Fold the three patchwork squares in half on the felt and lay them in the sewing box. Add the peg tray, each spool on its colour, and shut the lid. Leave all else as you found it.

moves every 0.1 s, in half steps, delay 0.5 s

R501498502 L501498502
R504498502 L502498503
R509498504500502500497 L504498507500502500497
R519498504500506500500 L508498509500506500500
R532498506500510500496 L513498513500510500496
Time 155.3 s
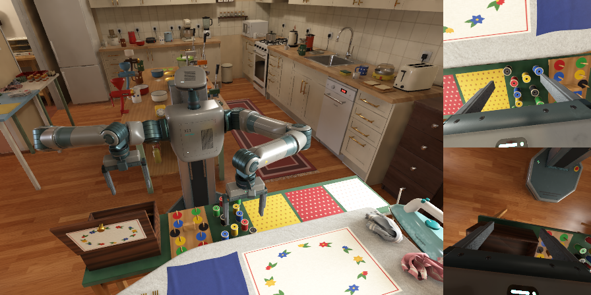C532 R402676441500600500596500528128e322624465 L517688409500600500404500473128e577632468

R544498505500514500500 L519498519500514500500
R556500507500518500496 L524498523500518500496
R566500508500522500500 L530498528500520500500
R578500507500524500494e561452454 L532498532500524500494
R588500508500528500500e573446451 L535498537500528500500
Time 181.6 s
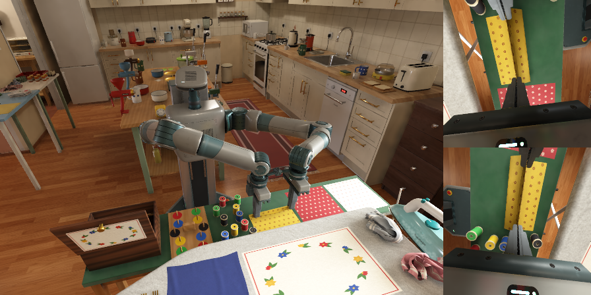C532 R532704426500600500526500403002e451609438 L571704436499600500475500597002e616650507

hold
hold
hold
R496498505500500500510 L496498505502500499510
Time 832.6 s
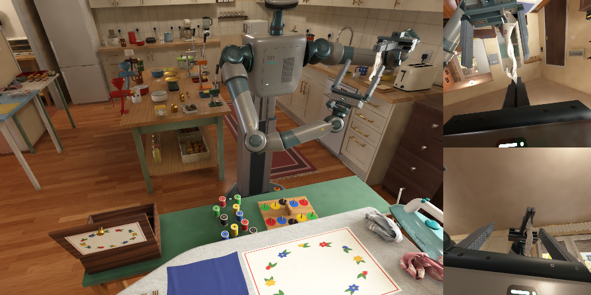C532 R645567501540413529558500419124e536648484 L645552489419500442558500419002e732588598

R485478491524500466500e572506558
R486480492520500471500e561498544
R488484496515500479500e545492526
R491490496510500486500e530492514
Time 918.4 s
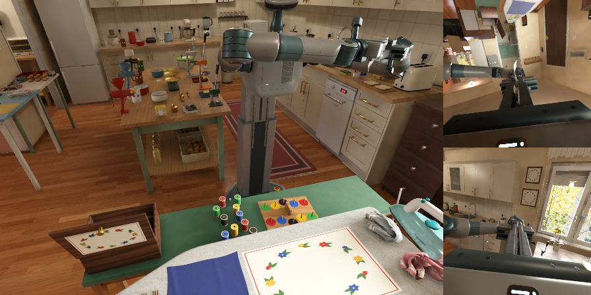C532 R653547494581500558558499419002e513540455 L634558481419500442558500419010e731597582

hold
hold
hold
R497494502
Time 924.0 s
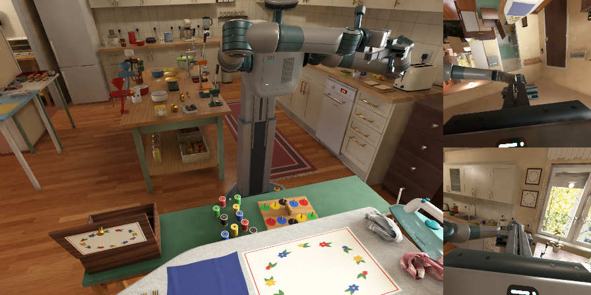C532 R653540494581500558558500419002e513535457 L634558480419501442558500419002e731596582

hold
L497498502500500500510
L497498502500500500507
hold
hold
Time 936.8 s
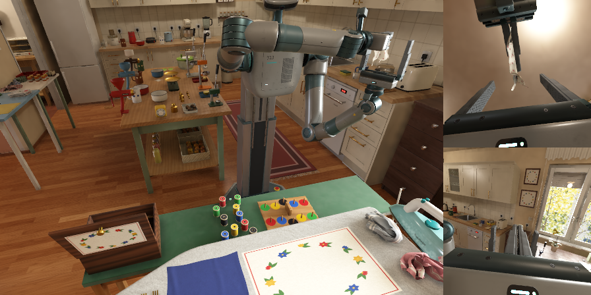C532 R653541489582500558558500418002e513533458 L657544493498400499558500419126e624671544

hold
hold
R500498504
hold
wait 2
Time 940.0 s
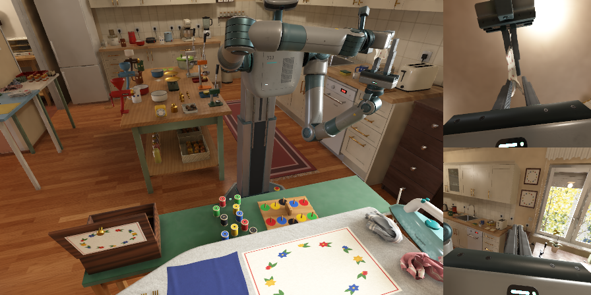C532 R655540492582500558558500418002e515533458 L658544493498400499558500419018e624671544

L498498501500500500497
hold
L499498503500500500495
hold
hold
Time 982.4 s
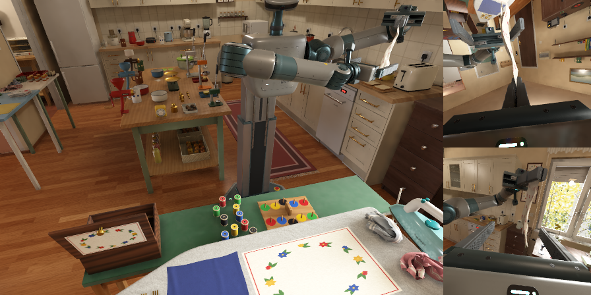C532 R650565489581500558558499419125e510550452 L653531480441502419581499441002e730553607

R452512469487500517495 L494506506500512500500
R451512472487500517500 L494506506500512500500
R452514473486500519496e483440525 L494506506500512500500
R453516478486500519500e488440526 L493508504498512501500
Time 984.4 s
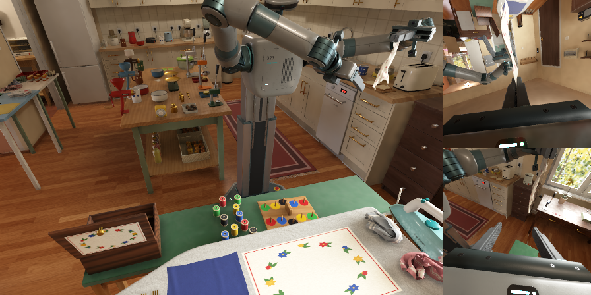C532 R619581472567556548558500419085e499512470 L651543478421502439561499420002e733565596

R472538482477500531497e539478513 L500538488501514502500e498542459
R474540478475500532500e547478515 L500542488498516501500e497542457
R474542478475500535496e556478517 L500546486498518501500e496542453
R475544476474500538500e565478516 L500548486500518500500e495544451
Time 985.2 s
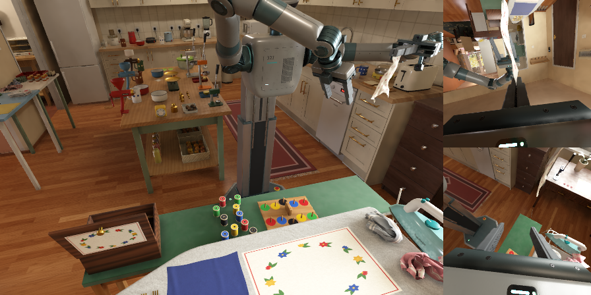C532 R610593466546583533559500419073e505505475 L652554474412501452548500412002e734577585

R481532477477500531495e563502505 L499542487500514500500e485552450
R483528480479500527500e554510499 L498538489500512500500e485546457
R485524484482500523500e543514494 L499530491500510500500e486540464
R488516489487500517500e532516491 L498520494500508500500e488532470
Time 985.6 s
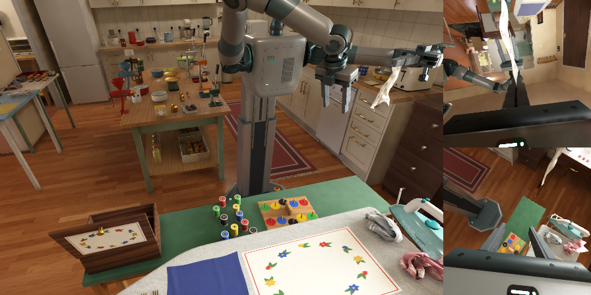C532 R606601462527594520559500419065e515501478 L653562471408500461539500408002e733584578

R491510494491500513500e522516491 L498514497e489526476
R493504497
hold
hold
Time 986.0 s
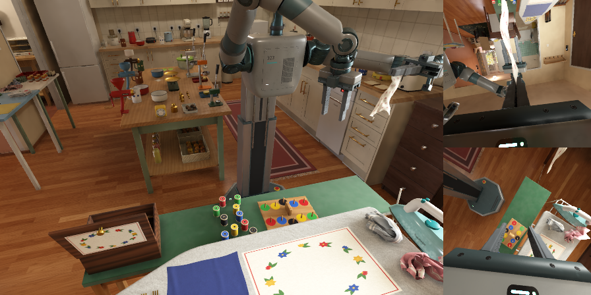C532 R603607458509599507559500419060e525501479 L653570469405500469531500405002e731591571

hold
R497500502
R497504502 L497504502
R497512502e502518496 L497512502e497516492
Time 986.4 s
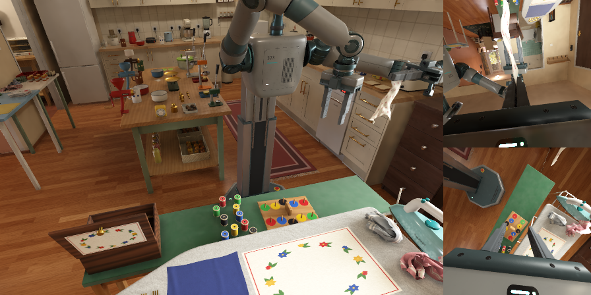C532 R602609456500600501559500419060e529502478 L654573468404500472528500404002e729596568

R497524502e503530498 L497522502e497528492
R497536502e503544498 L497534502e498540489
R498544501e503552498 L497544502e499550491
R498554501e504560495 L497554502e497556492
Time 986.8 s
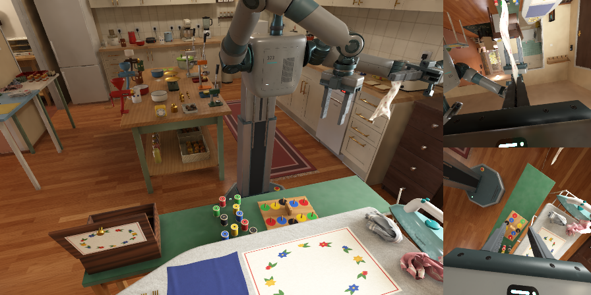C532 R602609456500600500559500419060e529503478 L654573468404500472528500404002e729596568

R498564501e505564492 L497564502e497562495
R497562502e505562492 L497562502e498560494
R497558502e504560495 L497556502e498558494
R497554502e502558496 L497552502e497556492
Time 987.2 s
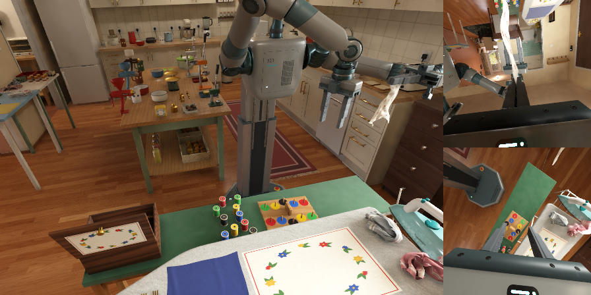C532 R602614456500600500559500419060e529506478 L654577468404500472528500404002e729599568

R497552502e502558496 L497552502e497556492
R497550502e502558496 L497550502e497554492
R497552502e502558496 L497552502e497554492
R497552502e502558496 L497550502e498554494
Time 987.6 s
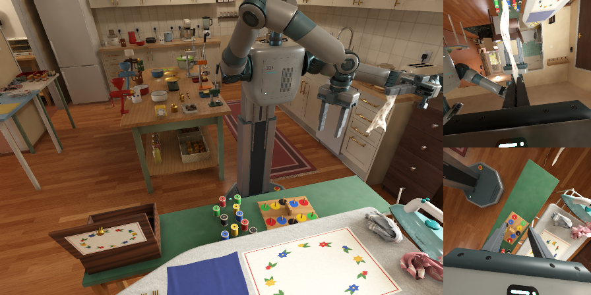C532 R602624456500600500559500419060e529515478 L654588468404500472528500404002e729608568

R497550502e503558498 L497550502e498554494
R498552501e503560498 L497552502e498556494
R498552501e503560498 L497550502e497556492
R498554501e502560496 L497554502e497558492
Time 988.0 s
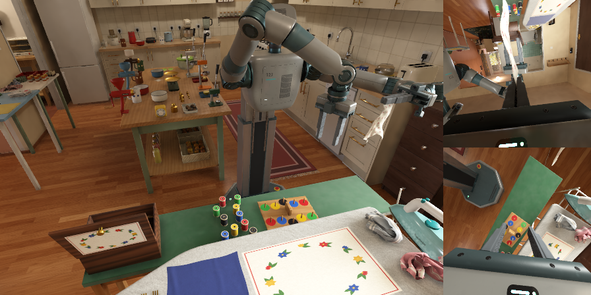C532 R602633456500600500559500419060e529524478 L654597468404500472528500404002e729617568

R497552502e502558496 L497552502e497556492
R497552502e502558496 L497550502500502500500e498556494
R497552502e502558496 L497550502e498556494
R497550502e503558498 L497550502e498554494
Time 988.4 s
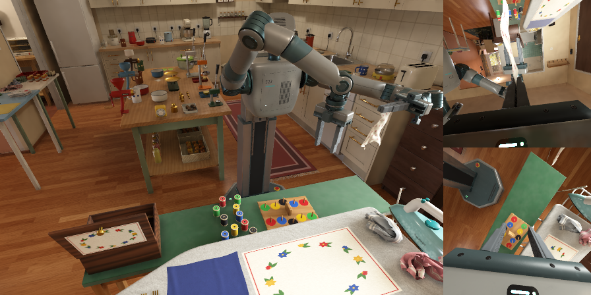C532 R602641456500600500559500419060e529533478 L654605468404500472528500404002e729626568

R498552501e503558498 L497552502e500556496
R498550501e503558498 L497550502e500556496
R498554501e502560496 L497552502e498558497
R497552502e502558496 L497550502e500556496
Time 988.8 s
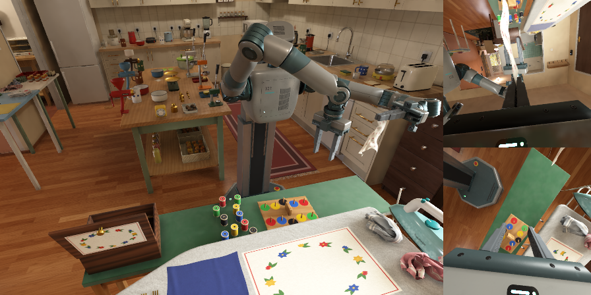C532 R602650456500600500559500419060e529541478 L654614468404500472528500404002e729635568

R497552502e502558496 L497552502e498556497
R497550502e502556496 L497552502e498556497
R497550502e502556496 L497550502e498554497
R498548501e503556498 L498548501e500552496
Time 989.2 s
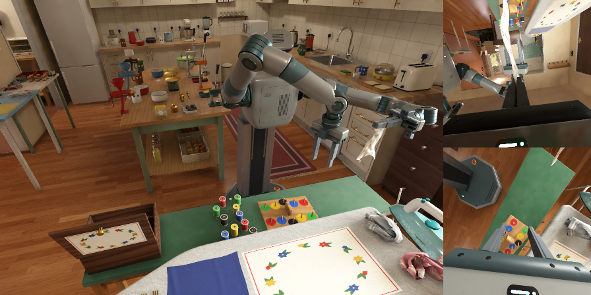C532 R602659456500600500559500419060e529550478 L654623468404500473527500404002e729644568

R498544501e502556499 L498544501e500552496
R498538501e499552503 L498536501e498550494
R498528501e500540500 L497528502e500540496
R497516502e500526500 L497516502e500526496
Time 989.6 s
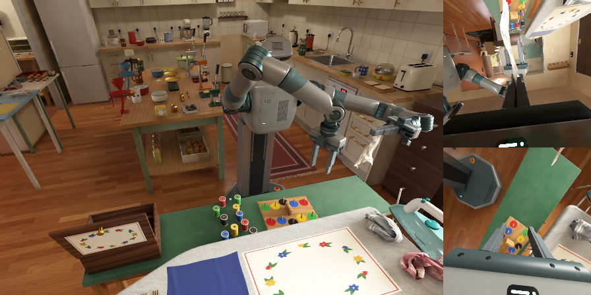C532 R602668456500600500559500419060e529559478 L653632468404500473527500404002e729652568

Le498512494
R497502502
hold
hold
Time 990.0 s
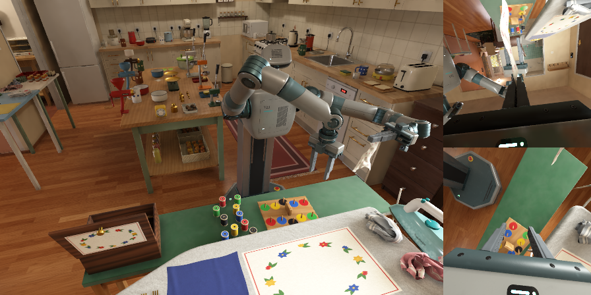C532 R602675456500600500559500419060e529567478 L654639468404500473527500404002e729660568

R498500501e502510492 L502506492e493516485
R501500502e497514488 L506512480e486532471
R501500502499502498500e496518483 L512524459e473550451
R503500501e496518483 L519534441e464562435
R503502501500504500500e503516486 L523544431e455570425
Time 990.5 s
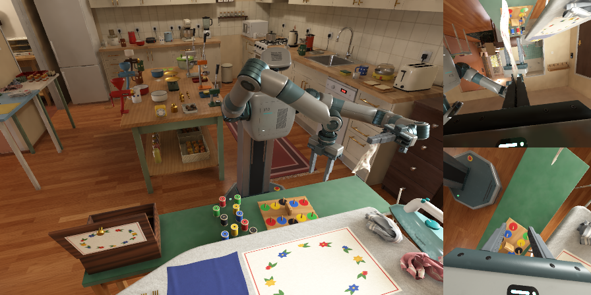C532 R602677456500600500559500419060e529570478 L654640468404500473527500404002e729663567

R506500501500504500500 L524550430e451568422
R508500502500504500500 L522552441e457554435
R508500502500504500500 L516550454499498498500e467538455
R511500502500506500500 L507546477496498498500
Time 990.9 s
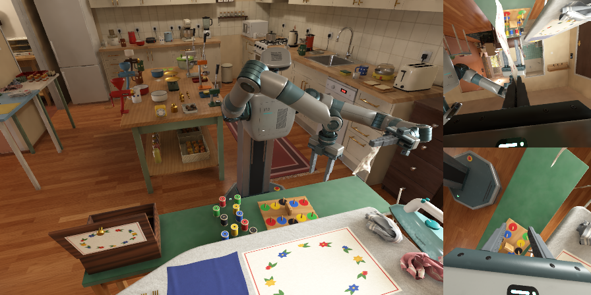C532 R603677456500600500558500419060e528571477 L655643464404500473527500404002e728667564

R513500501500506500500 L500544493492498495500
R515502502500508500500 L497542507487500494500
R518502503500508500500 L494540513480500494500
R518502503499508498500 L493538519477500493500
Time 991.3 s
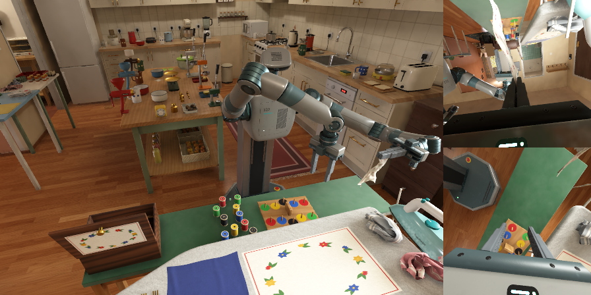C532 R604677456500600500557500418060e528573476 L660651453404500473527500404002e721677553

R518502503499508498500 L491536520474500493500
R517502501499508498500 L492536524471502492500
R515502502500508500500 L490536525470502490500
R514502500500508500500 L490534530469502492500
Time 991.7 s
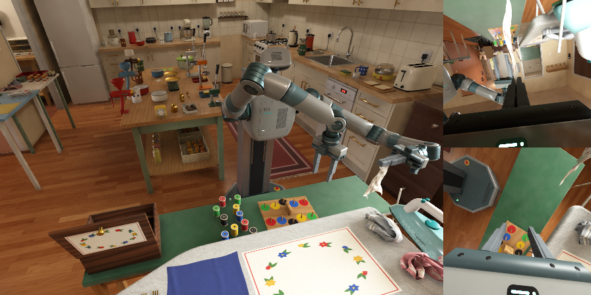C532 R606677456500600500554500416060e531573476 L660659451404501472528495404002e718682551

R513502501500506500500 L487532532467500490500
R513500501500506500500 L488532536465500489500
R513500501500506500500 L487530539463500490500
R513500501500506500500 L489532538463500490500
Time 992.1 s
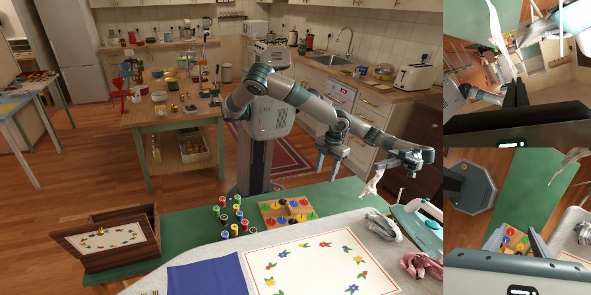C532 R610678456500600500550500413060e534573477 L659665454404500472527480406002e717686554

R513500501500506500500 L489532538463500490500
R513500501499506498500 L488534536465502489500
R513500501499506498500 L488534536465502489500
R511502502499506498500 L486536537465502489500
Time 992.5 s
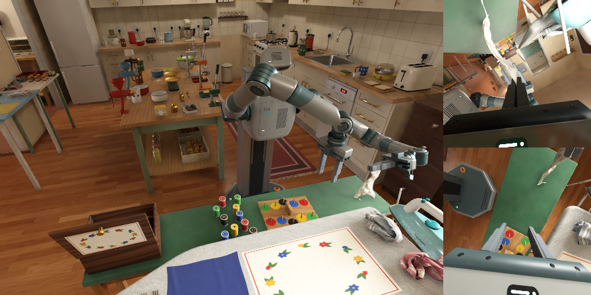C532 R612678456500600500546500411060e537574477 L658671459404500472525461412002e716691559

R513502501500506500500 L487536539462500489500
R513502501500506500500 L487538539462500489500e490528537
R513500501500506500500 L489538538463500490500
R513500501500506500500 L488536536465500489500
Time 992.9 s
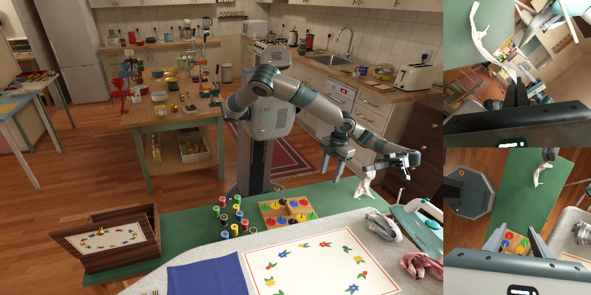C532 R615679456500600500543500410060e539575477 L656676465404500472523442422002e715696566

R513500501500506500500 L488534536465502489500
R513502501500506500500 L488532534466502491500
R513502501500506500500 L490532533466502491500
R513500501500506500500 L489532531467500490500
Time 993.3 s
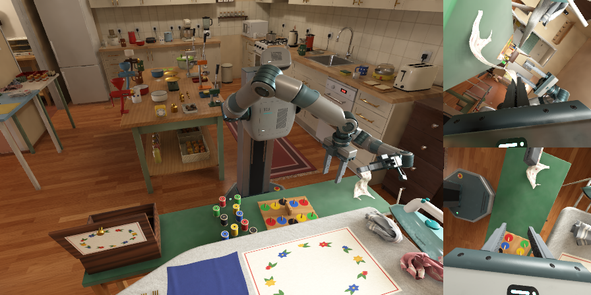C532 R617679456500600500540500408060e542576477 L655683471404500472519426435002e713701572

R513500501499506498500 L489532531467500490500
R514500503499506498500 L490530530469500492500
R514500503499506498500 L489528528469500492500
R513500501500506500500 L491528527471500492500
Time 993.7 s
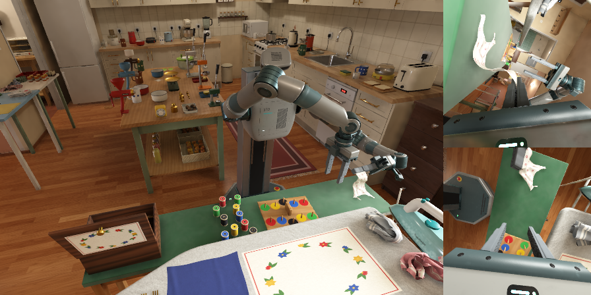C532 R620680456500600500537500407060e544577478 L653689477404500472514414451002e711706578

R513500501500506500500 L491526527471500492500
R510500501500506500500e511518491 L491526527473500491500
R510500501500506500500e506520487 L489526528473502491500
R510500501 L489526528473502491500
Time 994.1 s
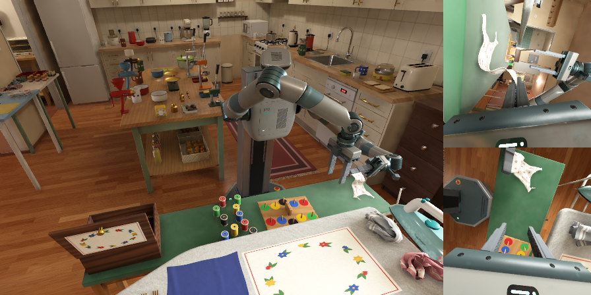C532 R622680456500600500534500406060e546577478 L652694481404500472509406468002e708710582

R508500502500504500500 L490524525474500493500
R508500502500504500500 L493520523480500494500
L493516519485500495500
L494508513491500496500
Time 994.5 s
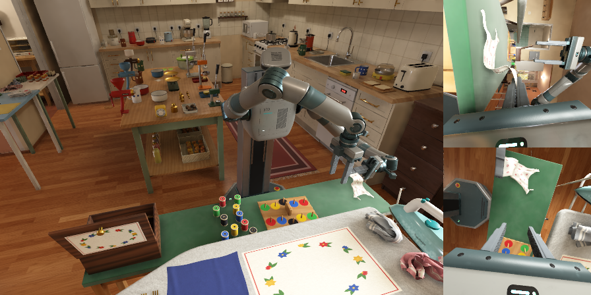C532 R625680456500600500530500405060e549578478 L651699485404500472505402483002e705714587

hold
hold
L498498501
hold
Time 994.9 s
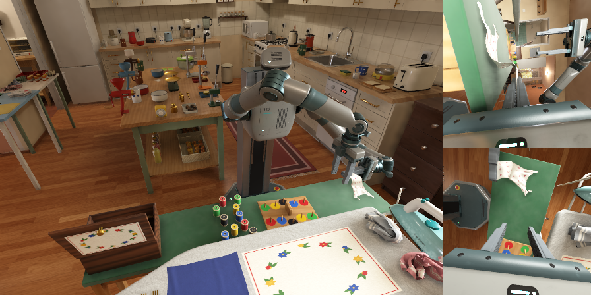C532 R626681456500600500528500404060e550580477 L649703489404500472501400497002e702717591

hold
hold
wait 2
L500498500
hold
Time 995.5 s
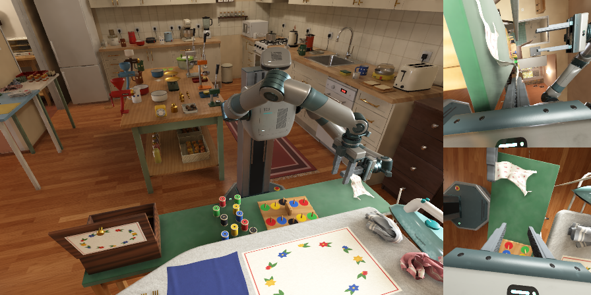C532 R627681456500600500528500404060e550581477 L649704490404500472500400500002e701718592

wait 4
L496498500500500500510
L496498500500500500505
hold
L498498501
L498498501499500498506
hold
hold
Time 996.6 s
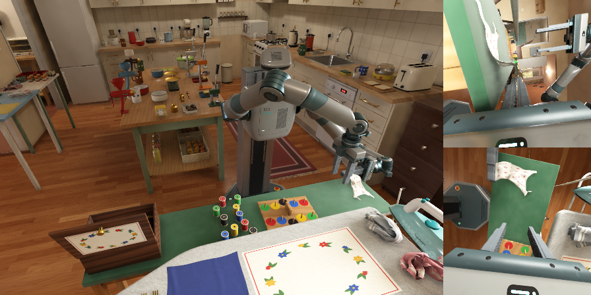C532 R627681456500600500528500404060e550580477 L649704490404500472500400500012e701718592

hold
hold
L496498509
L494496516
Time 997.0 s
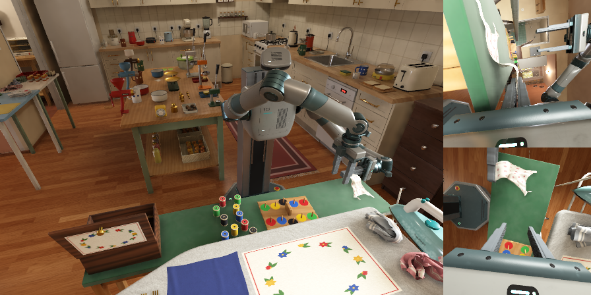C532 R627681456500600500528500404060e550580477 L649704490404500472500400500005e701718592

L491496527500500500503
L489496535
L487496544
L485492547
L486490545
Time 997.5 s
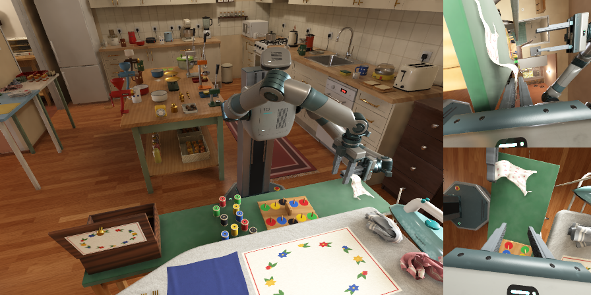C532 R627681456500600500528500404060e550580477 L649704490404501472499400500010e701718592

L487486539500502500503
R498498501 L491484527499502498500
L495484515500502496500
R501500502 L500482507500504488500
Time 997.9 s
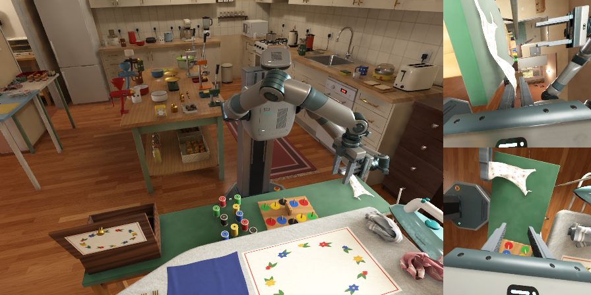C532 R627681456500600500528500404060e550580477 L648704496404501472499400500013e701717597

L502480503500506481505
R502498503 L506480501501508471500
R502498503 L506478501500508467504
R502498503 L509478499500510462500
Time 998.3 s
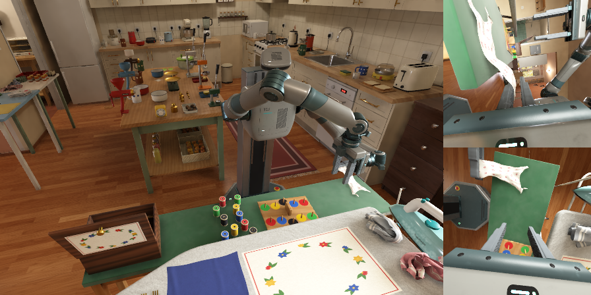C532 R627681456500600500528500404060e550581477 L646702502404501472499400500016e701716603

R504498502 L510478501500510460500
R504498502 L512478500499510458500
R505498504 L512478500499510458505
L513478499500510460500
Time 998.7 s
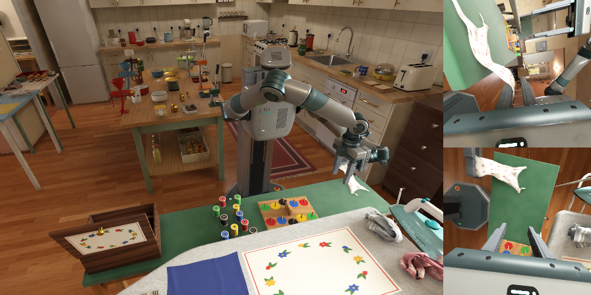C532 R627681456500600500528500404060e550581477 L647699502404512476488401500025e706712602

R502498503 L512478497501510461500
R502498503 L513480494501510464500
R504498502 L512480492500508467504
R504498502 L512480490500508467500
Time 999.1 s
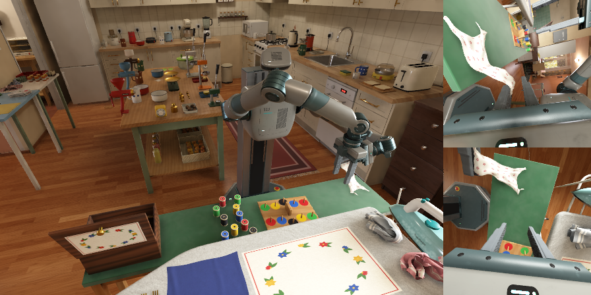C532 R628681456500600500528500404060e551581477 L648696502408533481466406501030e715701596

R504498502 L513478487500508467500
R503498505 L514478484500508467500
R503498505 L516476480500508469503
R505498504 L517478478500508469500
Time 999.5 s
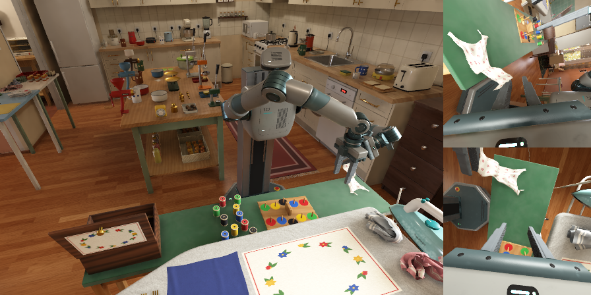C532 R629681457500600500528500404060e552581478 L651693501416553486447416503034e721691588

L517478475500508469500
R504498502 L517480475500508467500
R504498502 L516480473500508467500e499458427
R505498504 L516480473500508467500e503448437
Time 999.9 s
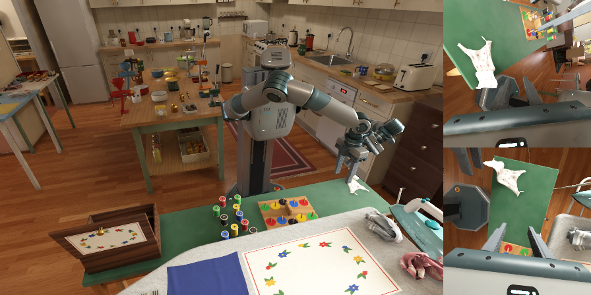C532 R630681457500600500528500404060e553582478 L653690499427567490432427506037e724684578

R505498504 L517482475501508468503e504438443
R503498505 L518486477500508467500e504436450
R503498505e502514492 L518490477500508467500e502436451
R505498504e501518487 L518492477499510465500e501438452
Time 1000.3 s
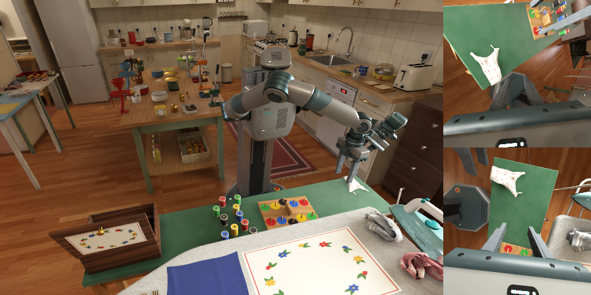C532 R631681457500600500528500404060e554582478 L657686495439579494421440509037e724679567

R505498504e500522486 L518494477500510462500e495438451
R507498503e504518491 L521496477500510460500e491438449
R507498503 L523496476501510457500e486440445
R507498503 L523494476499510458500e488438451
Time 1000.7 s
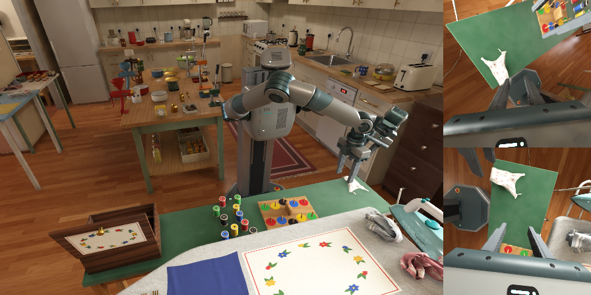C532 R632681458500600500528500404060e555582478 L660684490455589497411455513040e725670557

R508498505 L521492477499510461500e484438453
L518494484500508467500e490450466
R502496503 L511494488500506474500e489460471
R499498503 L507496493499504484500e496478486
